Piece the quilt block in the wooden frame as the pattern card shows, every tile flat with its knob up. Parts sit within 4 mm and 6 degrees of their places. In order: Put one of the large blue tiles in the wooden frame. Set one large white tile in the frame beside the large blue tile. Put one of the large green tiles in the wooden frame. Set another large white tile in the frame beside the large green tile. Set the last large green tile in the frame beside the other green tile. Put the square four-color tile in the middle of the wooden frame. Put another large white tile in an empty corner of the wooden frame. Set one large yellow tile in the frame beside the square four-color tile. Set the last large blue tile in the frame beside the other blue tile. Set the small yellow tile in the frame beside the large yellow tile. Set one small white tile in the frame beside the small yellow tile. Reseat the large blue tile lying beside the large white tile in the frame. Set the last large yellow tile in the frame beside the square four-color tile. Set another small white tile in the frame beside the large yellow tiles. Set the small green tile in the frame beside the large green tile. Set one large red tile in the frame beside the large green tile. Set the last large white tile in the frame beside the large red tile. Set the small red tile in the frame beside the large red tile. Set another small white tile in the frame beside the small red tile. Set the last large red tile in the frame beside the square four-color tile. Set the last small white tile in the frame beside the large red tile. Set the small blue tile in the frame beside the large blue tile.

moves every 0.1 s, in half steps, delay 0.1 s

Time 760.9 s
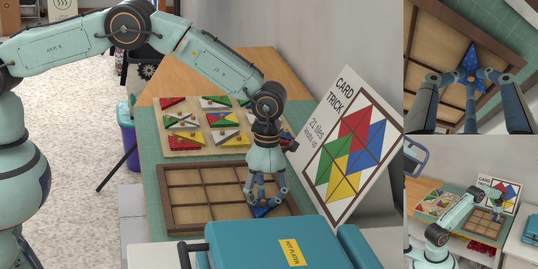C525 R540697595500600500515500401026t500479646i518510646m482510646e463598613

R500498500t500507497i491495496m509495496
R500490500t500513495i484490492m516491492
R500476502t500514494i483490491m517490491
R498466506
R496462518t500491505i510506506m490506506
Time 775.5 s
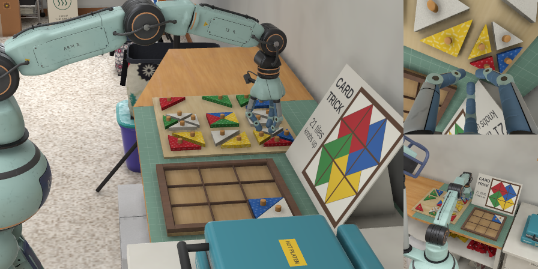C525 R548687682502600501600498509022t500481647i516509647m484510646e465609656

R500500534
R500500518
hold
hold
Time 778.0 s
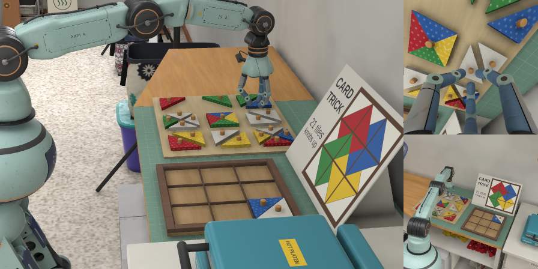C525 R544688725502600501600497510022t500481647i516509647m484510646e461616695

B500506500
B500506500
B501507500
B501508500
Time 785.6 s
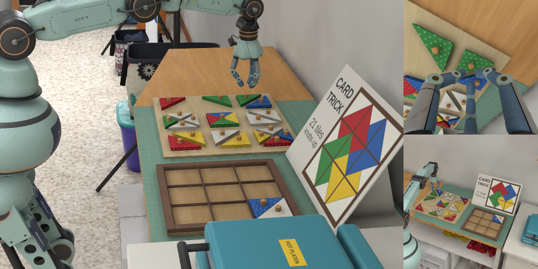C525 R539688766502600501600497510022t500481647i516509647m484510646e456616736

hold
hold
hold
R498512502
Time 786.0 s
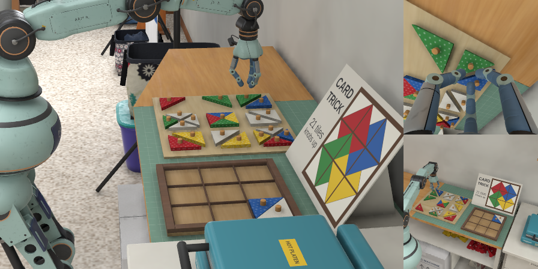C525 R539688767502600501600497510022t500481647i516509647m484510646e456616737

R496526506
R496538506
R498540504
R500536502
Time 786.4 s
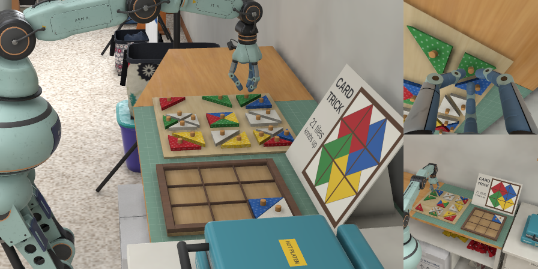C525 R539692767502600501600497510022t500481647i516509647m484510646e456618737

R500524500t500505500i495497500m504498500
R500512500
Rt500505500
Rt500505500i495497500m504497500
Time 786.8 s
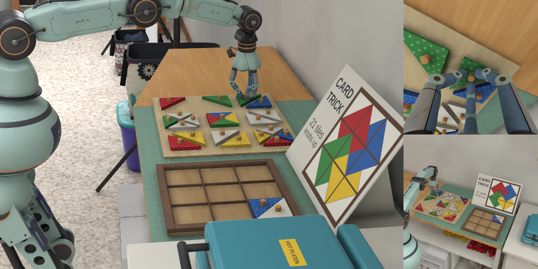C525 R538698768502600501600497510016t500484647i514508647m486509646e457620737

Rt500505500i499500500m504497500
Rt500505500m499500500
Rt500501499i497498498m502499499
Rt500506496i489493494m509495494
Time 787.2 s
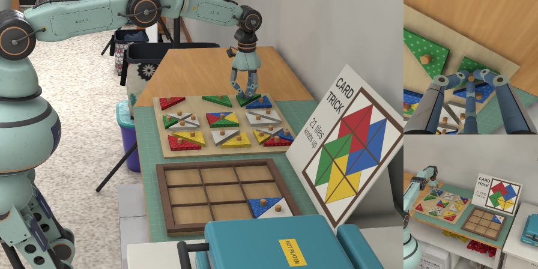C525 R538698768502600501600497510011t500489647i512507647m487508647e457620737

Rt500511493i482489489m517490490
Rt500510495i484491492m515492492
R500498500i485493492
R500488500
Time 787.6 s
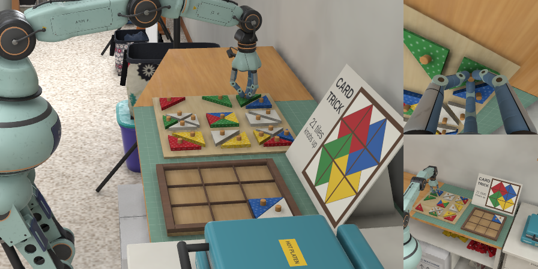C525 R538698768502600501600497510008t500489646i511505647m488506646e457620737

R500474498
R500458494500498500500
R498450488500496500500
R494456466500490500500
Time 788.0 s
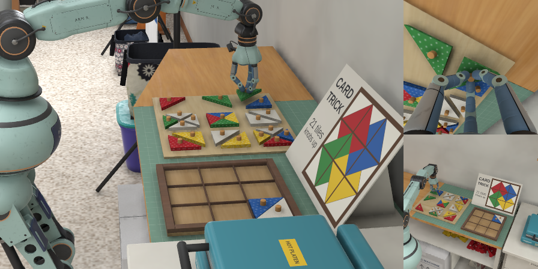C525 R538691767503600501599497511008t500489646i510505647m488506646e456617737

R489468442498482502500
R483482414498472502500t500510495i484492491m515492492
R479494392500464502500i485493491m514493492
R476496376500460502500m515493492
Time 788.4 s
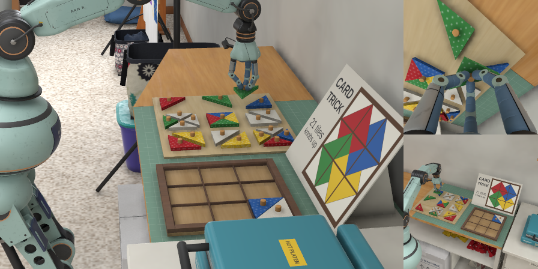C525 R535686752502600501596498527008t500489646i510505647m488506646e454602730

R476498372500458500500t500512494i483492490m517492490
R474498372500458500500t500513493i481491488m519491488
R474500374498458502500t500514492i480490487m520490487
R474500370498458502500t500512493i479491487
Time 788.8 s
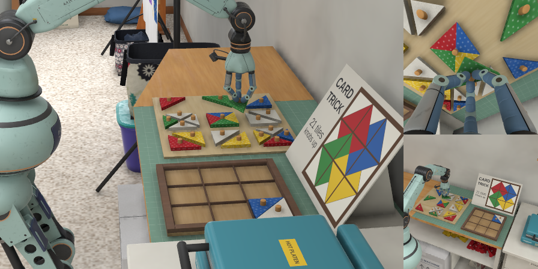C525 R530685724502600502583498556005t500492645i510504646m489506646e451588716

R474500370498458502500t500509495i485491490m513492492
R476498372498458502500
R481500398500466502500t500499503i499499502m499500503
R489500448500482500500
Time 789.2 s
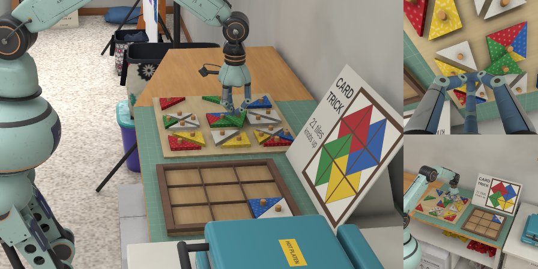C525 R524685696500600502562498578000t500494644i506503645m494504644e448582703

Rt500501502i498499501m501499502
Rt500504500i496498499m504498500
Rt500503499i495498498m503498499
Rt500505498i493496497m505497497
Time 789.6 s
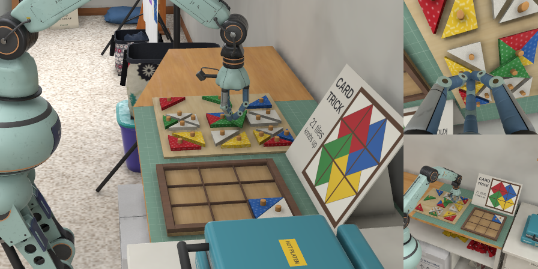C525 R524685693500600502558498581000t500493647i507504648m493504647e448581700

Rt500504498
R500498500t500499499i498499498m500500498
Rt500491499i506503498m494503499
Rt500488500i510506499m490505500
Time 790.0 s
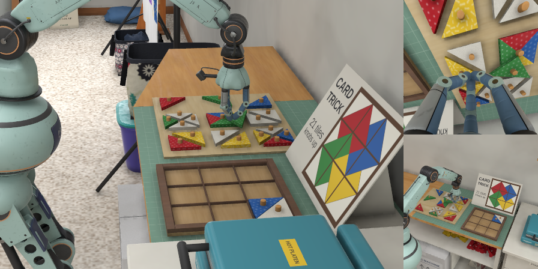C525 R524685693500600502558498581000t500492647i507504648m492505647e448581700

Rt500489500
Rt500494500
hold
Rm499501500
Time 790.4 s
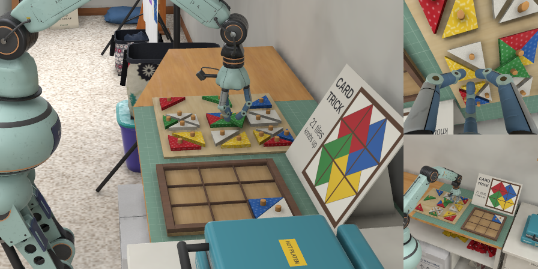C525 R524685693500600502558498581022t500481646i516509647m483509647e447581700

hold
R500498500
R500498502
R502500508500502500500
R504500520500504500500
R511502546500510500500
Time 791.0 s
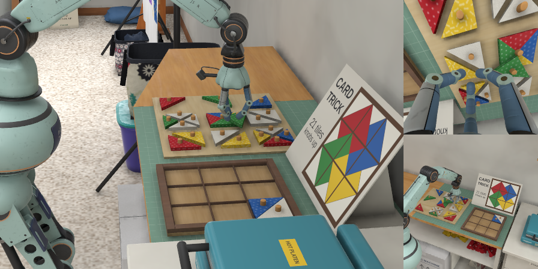C525 R524685694500600502559498581023t500481646i517510647m483510647e448581700

R517502570498516500500
R521502586498522500500
R521504594498522500500
R519504580500518500500
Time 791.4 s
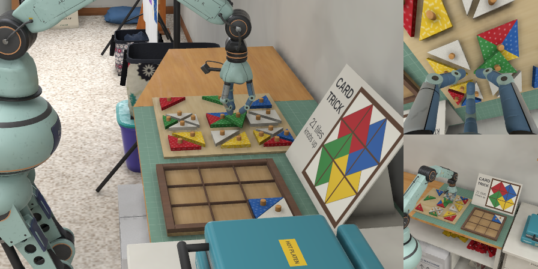C525 R527685707500600501568499573023t500481646i517510647m483510647e449584707

R515506560500516500500
R508506534
R502508516500504500500
R502508506
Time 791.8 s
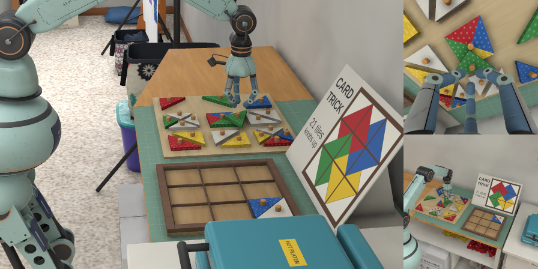C525 R530686721500600500575500566023t500481646i517510647m483510647e451588714

R502508502
R500506500
hold
hold
